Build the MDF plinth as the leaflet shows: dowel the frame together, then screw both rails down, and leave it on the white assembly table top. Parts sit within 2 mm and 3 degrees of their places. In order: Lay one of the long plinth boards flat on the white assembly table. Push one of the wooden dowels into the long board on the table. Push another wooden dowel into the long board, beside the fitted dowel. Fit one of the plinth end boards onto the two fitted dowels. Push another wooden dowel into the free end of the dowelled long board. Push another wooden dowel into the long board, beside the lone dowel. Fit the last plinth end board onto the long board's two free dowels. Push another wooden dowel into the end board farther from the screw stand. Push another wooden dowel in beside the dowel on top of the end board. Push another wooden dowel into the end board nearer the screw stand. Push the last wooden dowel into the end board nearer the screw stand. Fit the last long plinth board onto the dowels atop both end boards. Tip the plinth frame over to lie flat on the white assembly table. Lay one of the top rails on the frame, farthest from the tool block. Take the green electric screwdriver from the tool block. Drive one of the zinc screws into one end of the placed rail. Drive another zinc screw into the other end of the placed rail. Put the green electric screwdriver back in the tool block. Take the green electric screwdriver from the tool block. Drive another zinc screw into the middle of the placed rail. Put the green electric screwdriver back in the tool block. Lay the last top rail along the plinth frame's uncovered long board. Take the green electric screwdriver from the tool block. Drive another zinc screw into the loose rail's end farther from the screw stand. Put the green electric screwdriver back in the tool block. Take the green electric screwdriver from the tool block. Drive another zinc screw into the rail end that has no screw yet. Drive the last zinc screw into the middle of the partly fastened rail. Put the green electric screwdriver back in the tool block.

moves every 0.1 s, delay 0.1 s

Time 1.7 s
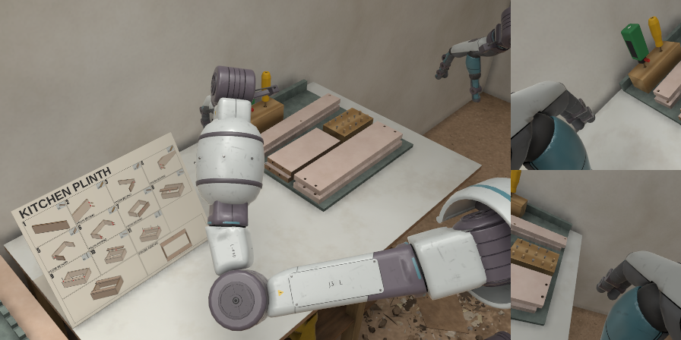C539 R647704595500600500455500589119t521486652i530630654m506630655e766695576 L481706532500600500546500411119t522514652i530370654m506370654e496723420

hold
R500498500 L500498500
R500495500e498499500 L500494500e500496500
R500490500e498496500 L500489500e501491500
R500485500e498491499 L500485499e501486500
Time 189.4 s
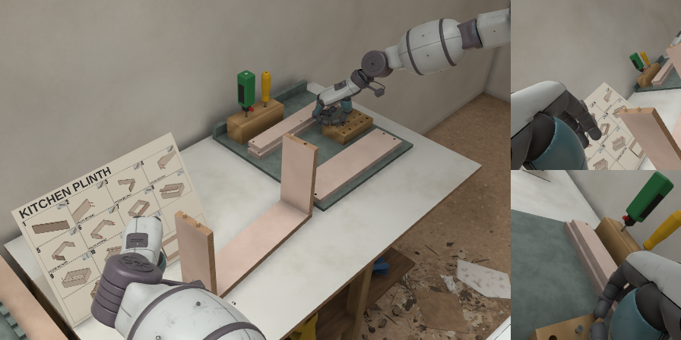C539 R561757620493600503400493501000t524544633i528570635m509554592e680648581 L454692418493592539515540409050t521477653i530406654m506407655e537631296

Rt500500499i500499499
Rt501502498i501497498m500500497
R501504500t501505497i501495497m500499496
hold
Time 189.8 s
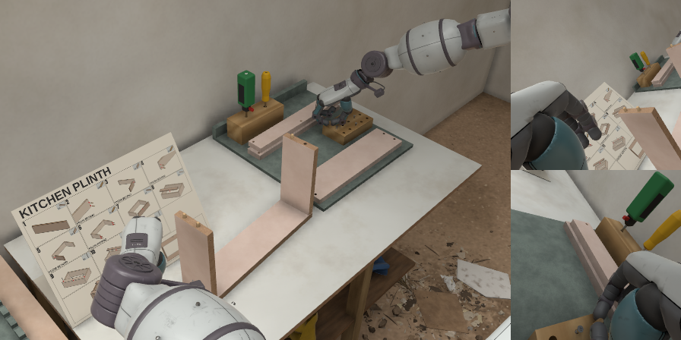C539 R561757620493600503400493501000t524545632i528569634m509554591e680648581 L454692418493592539515540409050t521477653i530406654m506407655e537631296

Rm500500496
Rt501505499m500500496
Rm500500496
Rm500500496
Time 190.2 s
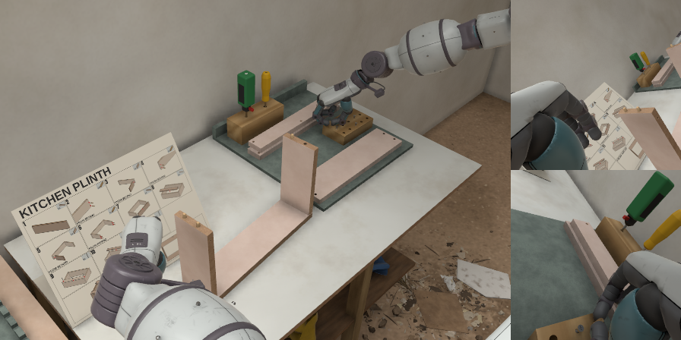C539 R561757620493600503400493501000t524545632i528569634m509553586e680649581 L454692418493592539515540409050t521477653i530406654m506407655e537631296

hold
R500500500i501495498m500500496
R500496500
R500492500
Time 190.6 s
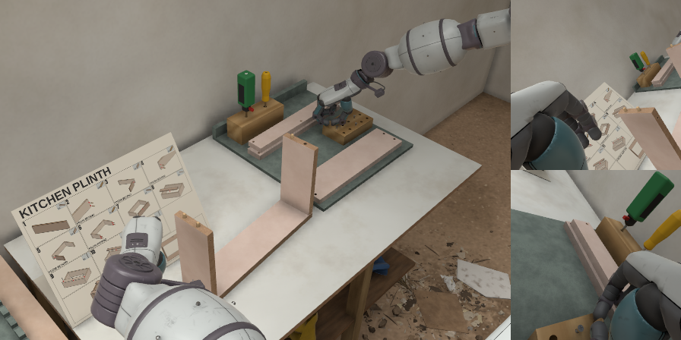C539 R561757619493600503400493501000t524546632i528569634m509553581e680648581 L454692418493592539515540409050t521477653i530406654m506407655e537631296

R500488500t501506498m500502498
R500486499
R500483499
R496478493
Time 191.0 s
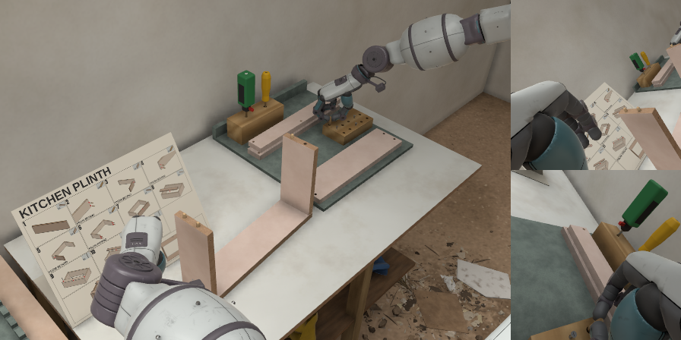C539 R561752619493600503400493501000t524546632i528569634m509555579e682646582 L454692418493592539515540409050t521477653i530406654m506407655e537631296

R489472481500501500500e501476504
R483469470e497471504
R480469463e493472503
R479470460499500499500
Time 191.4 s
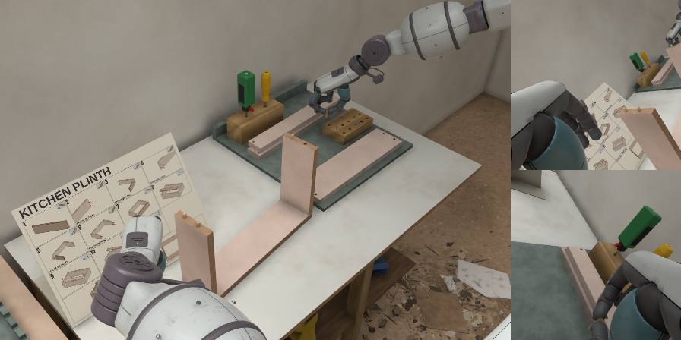C539 R556739610493600504400493502000t524546632i528569634m509555579e683636583 L454692418493592539515540409050t521477653i530406654m506407655e537631296

R478471460
R478471462499501499500
R478469462e487480500
R480468461499502500500e489481499
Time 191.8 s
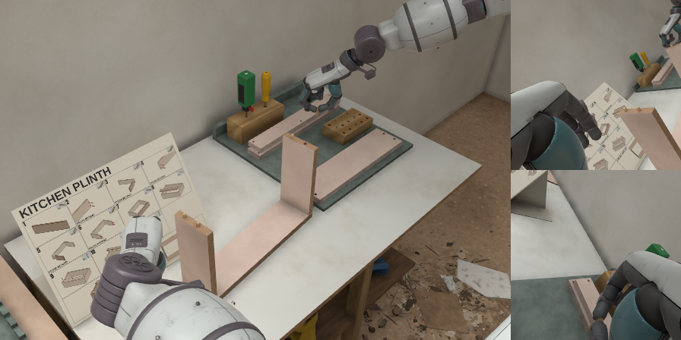C539 R546726593494600503400494503000t524546632i528569634m509555579e679627584 L454692418493592539515540409050t521477653i530406654m506407655e537631296

R484469459499503500500e493485499
R488471456e495488499
R491476453499502500500e493491499
R491477452e493493499
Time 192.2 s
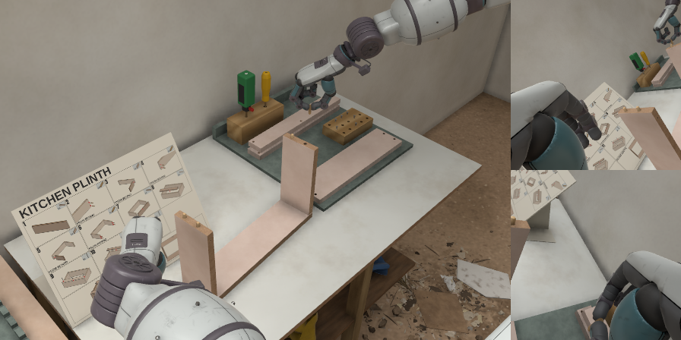C539 R539713575494600503400494506000t524546632i528569634m509555579e675620583 L454692418493592539515540409050t521477653i530406654m506407655e537631296

R492479451500501500500e490494499
R492480451e487494499
R491480450e483494498
R491481450500501500500e480494497
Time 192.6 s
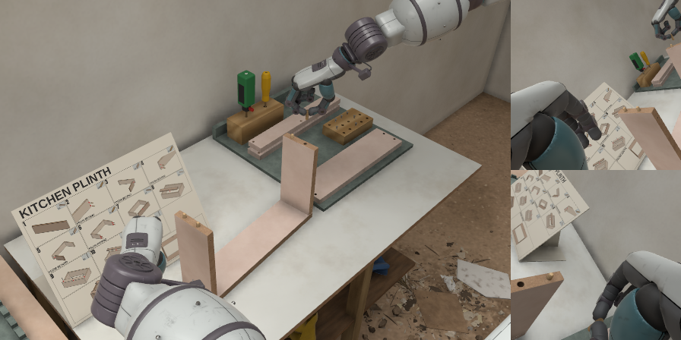C539 R535704554493600503401493508000t524546632i528569634m509555579e671617583 L454692418493592539515540409050t521477653i530406654m506407655e536632296

R492482450501502500500e477494495
R493486451e475495495
R493490454e474496494
R495502466e478502495
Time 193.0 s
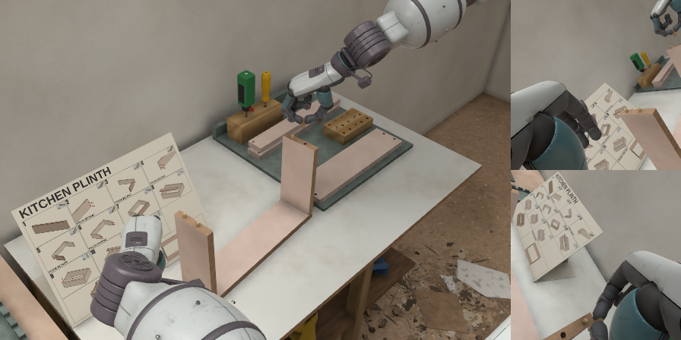C539 R532697532493600504401493510000t524546632i528569634m509555579e661614581 L454692418493592539515540409050t521477653i530406654m506407655e537631295

R496509484e488505497
R500514497
R501509502
hold
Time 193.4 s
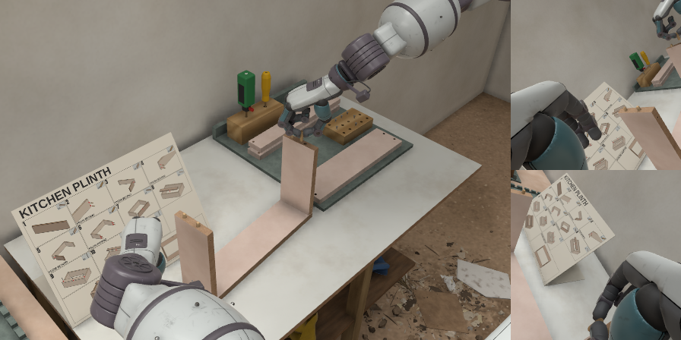C539 R530700526494600504401493510000t524546632i528569634m509555579e655616580 L454693418493592539515540409050t521477653i530406654m506407655e537631296

hold
hold
hold
R503503501
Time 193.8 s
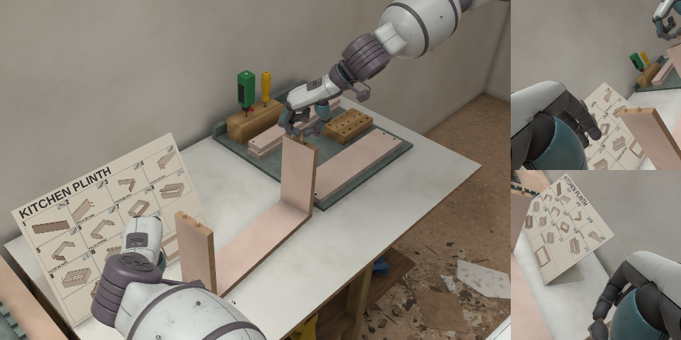C539 R530700526493600504401493510000t524546632i528569634m509555579e655616580 L454692418493592539515540409050t521477653i530406654m506407655e537631296

R505505503
R506505504
R506504504
R506505503
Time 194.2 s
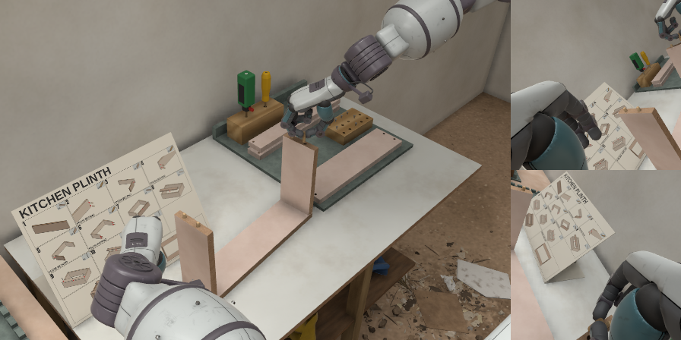C539 R532702527493600504401493510000t524546632i528569634m509555579e657617581 L454692418493592539515540409050t521477653i530406654m506407655e537631296

R505506503
R502505502
R499504502
R498503502
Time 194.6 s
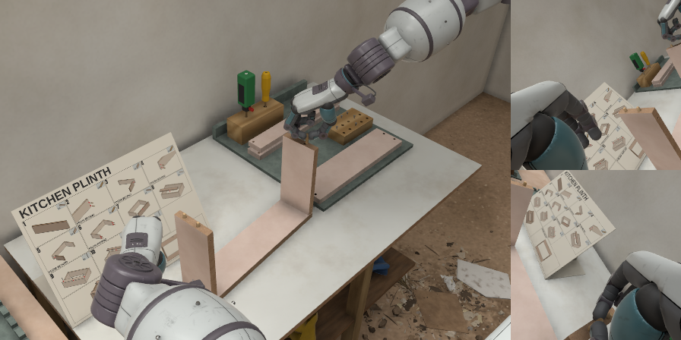C539 R534704528493600504401493510000t524546632i528569634m509555579e659619581 L454692418493592539515540409050t521477653i530406654m506407655e537631296

R498503501
R499503500
R500504500
R500505500
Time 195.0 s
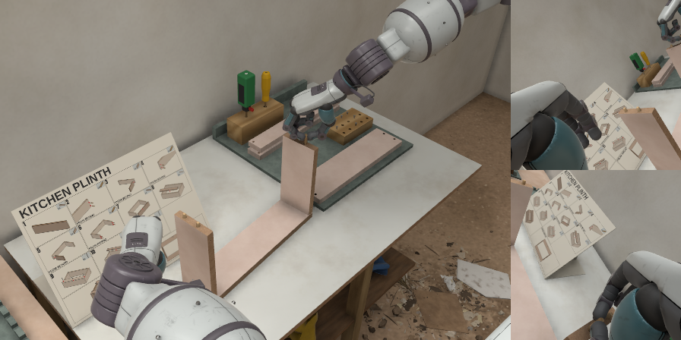C539 R533705528493600504401493510000t524546632i528569634m509555579e659619581 L454692418493592539515540409050t521477653i530406654m506407655e537631296

R500506500
hold
hold
R500502500
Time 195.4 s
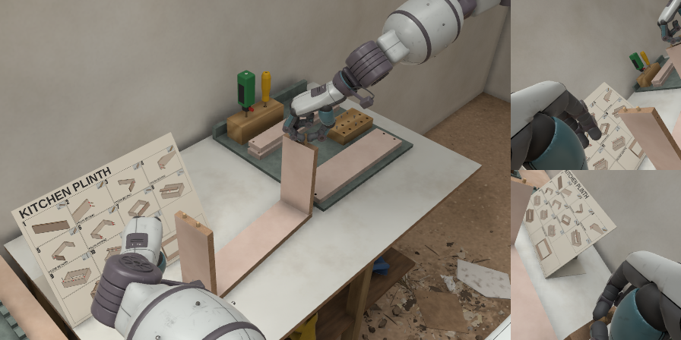C539 R533706528494600504401493510000t524546632i528569634m509555579e658620581 L454692418493592539515540409050t521477653i530406654m506407655e537631296

hold
R500502500t501504499i500496499
Rt500501500i500498500
R500501500t500499500i500501500
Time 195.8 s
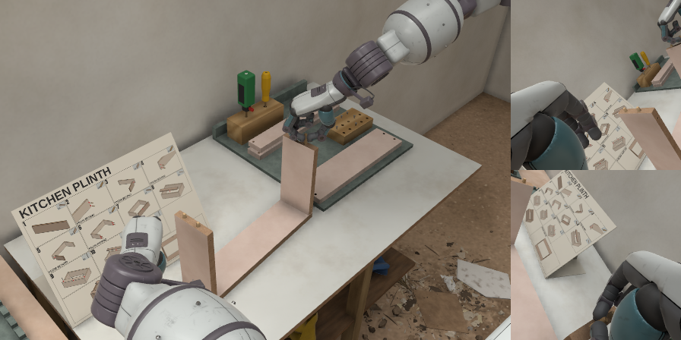C539 R533706528493600504401493510000t524546632i528569635m509555579e658620581 L454692418493592539515540409050t521477653i530406654m506407655e537631296

R500500500
R500499500t500499500
R500497500t500497500i500503500m500500502
R500495499t500495500i499506500m500499507
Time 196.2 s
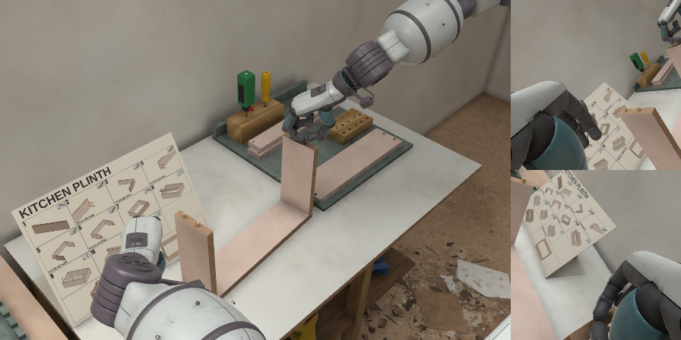C539 R533706528494600504401493510000t524545632i528570634m509555579e658620581 L454692418493592539515540409050t521477653i530406654m506407655e537631296

R500490499i499506501m500500507e500492500
R499487500t500497501m500500507e500490500
R494490501m500500507
R489496502m500499506
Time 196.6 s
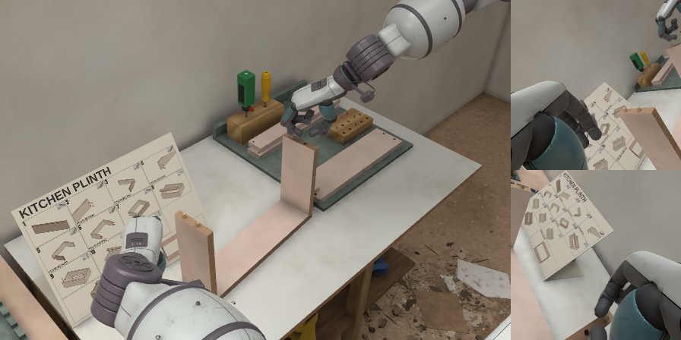C539 R533701528493600504401493510005t524540633i527576635m509555587e659617581 L454692418493592539515540409050t521477653i530406654m506407655e537631296

R488502502
R492506501m499500502
R496509501
R499510500
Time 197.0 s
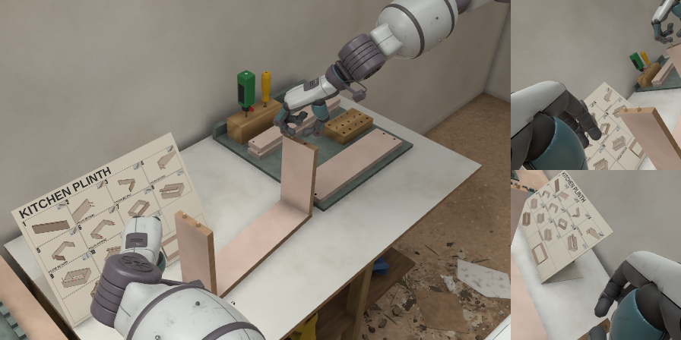C539 R529703529494600504401493510005t524540633i527576635m508554592e655617580 L454692418493592539515540409050t521477653i530406654m506407655e537631295

R501511500
R501511500
R500510500
R500511500e497503499
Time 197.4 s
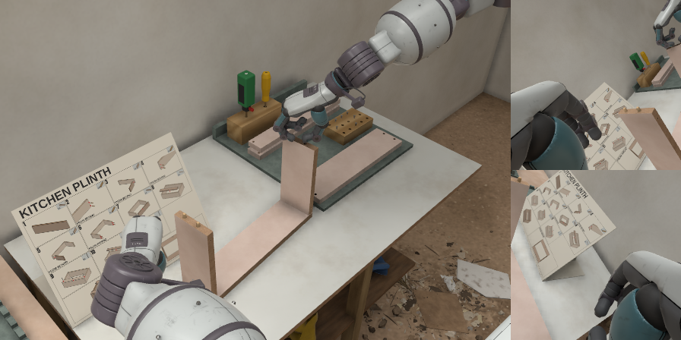C539 R529707529493600504401493510005t524540633i527576635m508554592e655620580 L454692418493592539515540409050t521477653i530406654m506407655e537631295

R500511500
R500510500
R500511501
R499510501t502499503
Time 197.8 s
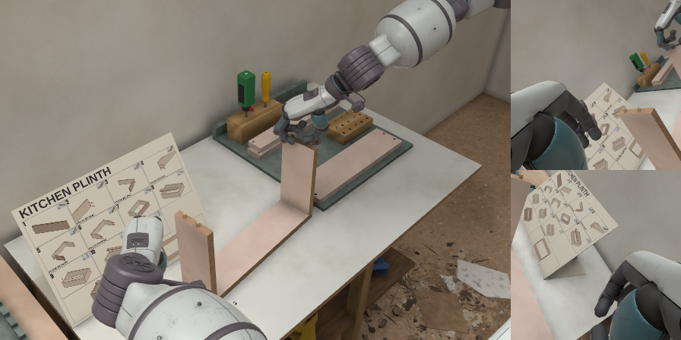C539 R529709529494600504401493510003t523542631i527576635m508554592e654621580 L455692417493592539515540409050t521477653i530406654m506407655e537631296

Rt502498504
hold
R499507501t502495505i500502500
R499499501
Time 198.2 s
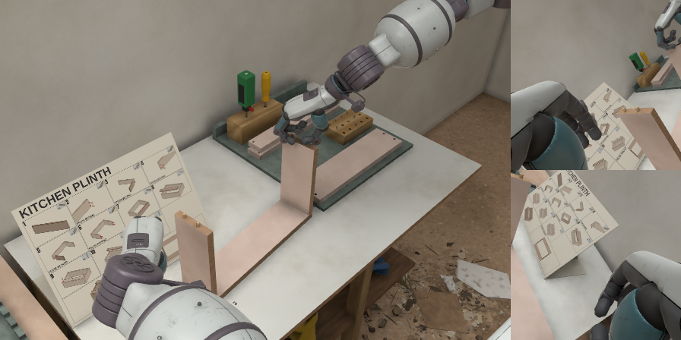C539 R529709529494600503401494510003t523542631i527576635m508554592e654621580 L455692418493592539515540409050t521477653i530406654m506407655e536632296

R501490501t502494506
R508484506500502501500
R516485514499505502500t500499500i499500500e524494505
R522500523497510503500t499502498e531504506
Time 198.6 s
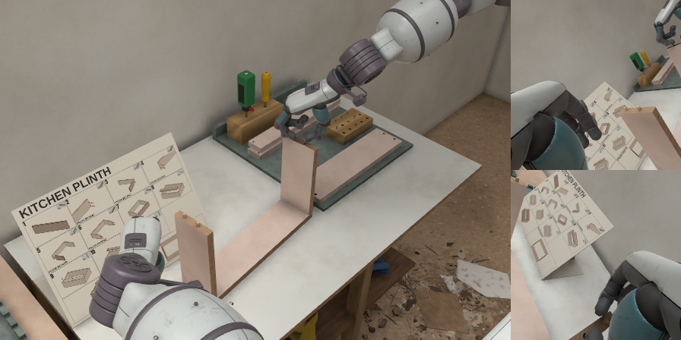C539 R531705531493600503401493512010t525536636i527578635m508554592e656620581 L454692418493592539515540409050t521477653i530406654m506407655e537632295

R523518528496514503500t499502497e531516506
R515536527497515502500e518525503
R504547521497515501500e502529500
R497552514497515501500e491530498
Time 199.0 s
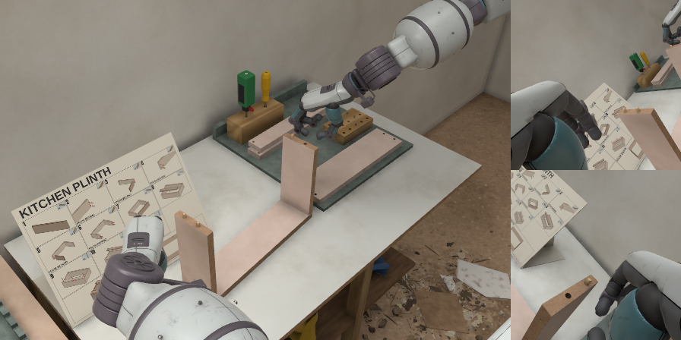C539 R539714542490599500406490532008t524538634i526578635m508554592e668625583 L455692418493592539515540409050t521477653i530406654m506407655e537631296

R495554508497514500500e485532496
R494552503497514500500e483533493
R494551499497513501500e482533491
R496550498497510501500e484532491
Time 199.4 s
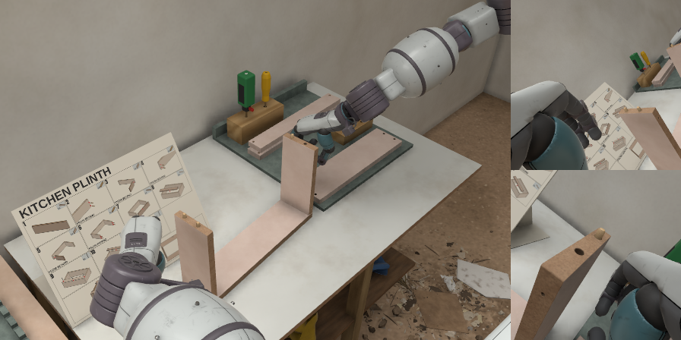C539 R537736545489599497415493552007t524538633i526578635m508554592e663638581 L454692418493592539515540410050t521477653i530406654m506407655e537631295

R499549497498508501500e488530492
R498535498
R499523499
R501512499500500500500
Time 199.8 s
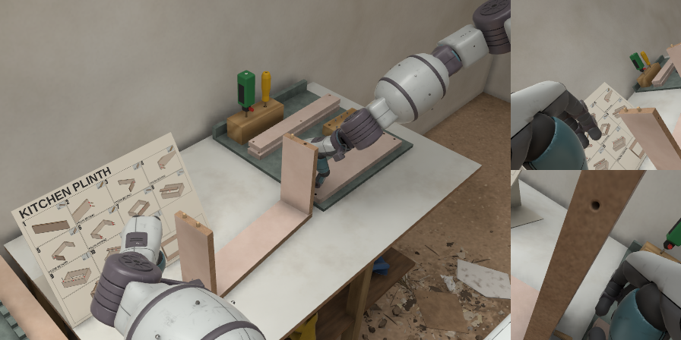C539 R536754544488599495420493560007t524538633i526578635m508554592e657650578 L454692418493592539515540409050t521477653i530406654m506407655e537631296

R501504499
hold
hold
R495505494501499500500
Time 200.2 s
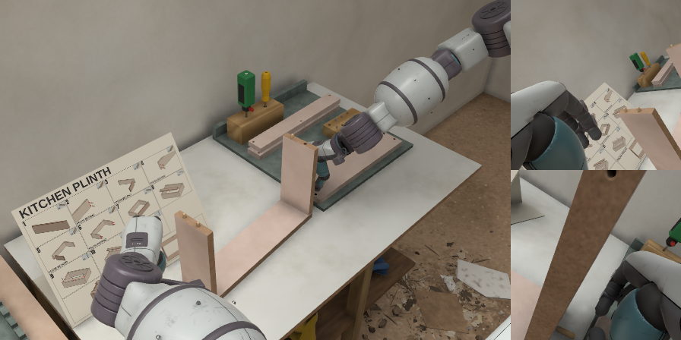C539 R536756544488599495420493560007t524538633i526578635m508554592e657652577 L454692418493592539515540409050t521477653i530406654m506407655e537631296

R491509489502498500500
R492512490
R495514493e490507495
R498516496
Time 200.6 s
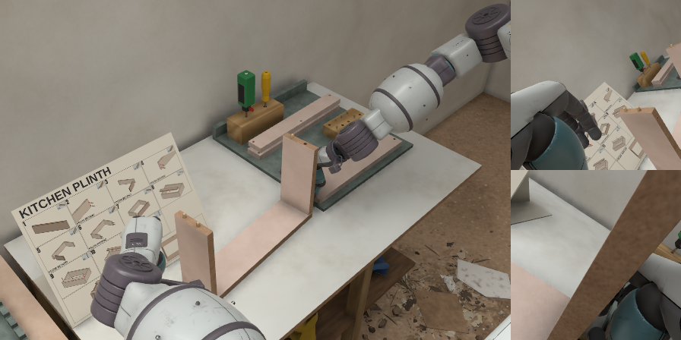C539 R533760540488599496419492558007t524538633i526578635m508554592e653655576 L454692418493592539515540409050t521477653i530406654m506407655e537631296

R500516499
R501514500
R500511500
R500510500
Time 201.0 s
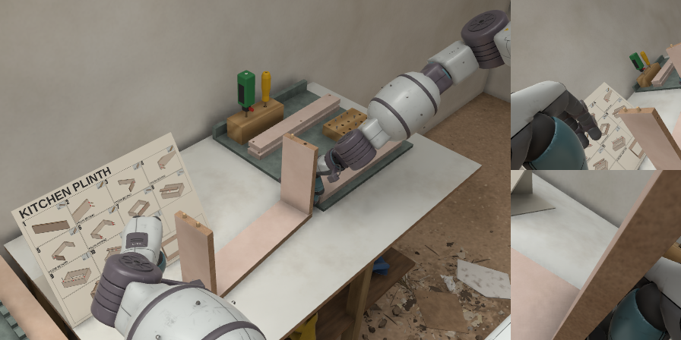C539 R533766540488599496419492558007t524538633i526578635m508554592e651658574 L454692418493592539515540409050t521477653i530406654m506407655e537631296

R500509500
hold
Rt499500500m501500501
hold
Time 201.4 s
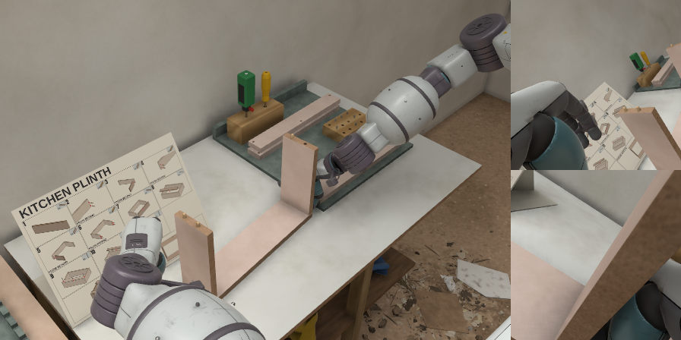C539 R532769539488599496419493558007t525539633i526578635m508554592e650660573 L454692417493592539515540409050t521477653i530406654m506407655e537631296

Rt498500500
Rt498501500i500498500
Rt499504500i501495500
hold
Rt499504500i501495500m499500500
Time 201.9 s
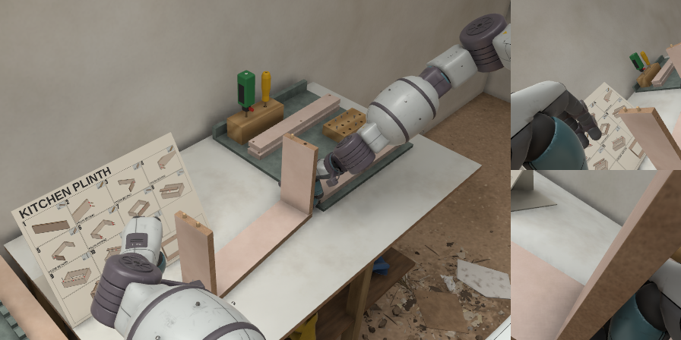C539 R532769539488599496419493558004t525541633i527575636m509554593e650660573 L454692418493592539515540409050t521477653i530406654m506407655e537631296

Rt499503500i501495500
Ri500495500
Rt498503500i500495500
Rt498503501i500495500
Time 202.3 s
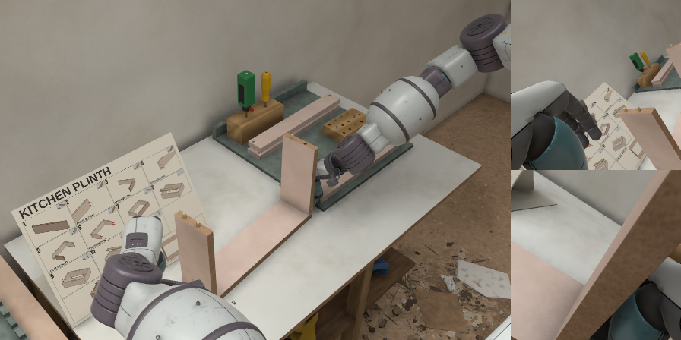C539 R532769539488599496419493558000t525544633i527569636m508554593e650661573 L454692418493592539515540409050t521477653i530406654m506407655e537631296

Rt499504501
Rt499500500i500499499
Rt500502498i501497497m500500498
Rm501499496
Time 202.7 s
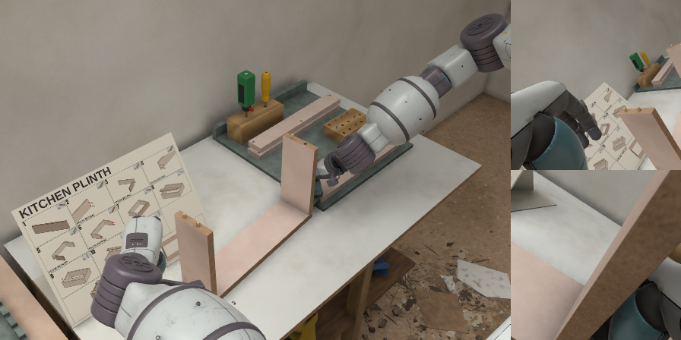C539 R532769539488599496419492558000t525545634i527567636m508554593e650660573 L454692418493592539515540409050t521477653i530406654m506407655e537631296

Rt500503498i501496498
Rt499504499m500500496
Ri500495498m500500496
Rt499505499m500500496
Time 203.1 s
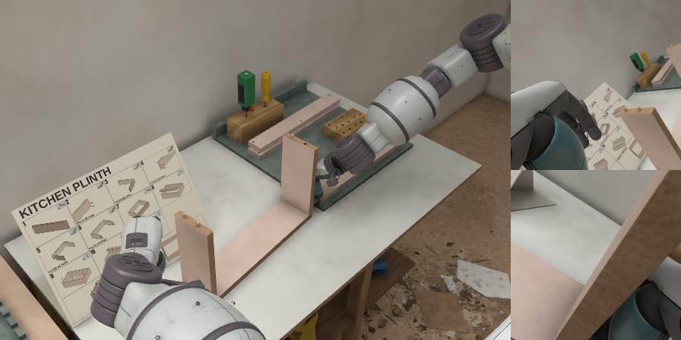C539 R532769539488599496419492558000t525545633i528567635m509554588e650661573 L454692418493592539515540409050t521477653i530406654m506407655e537631296

hold
Rm500500496
hold
Rt500504498i501495497m500500496
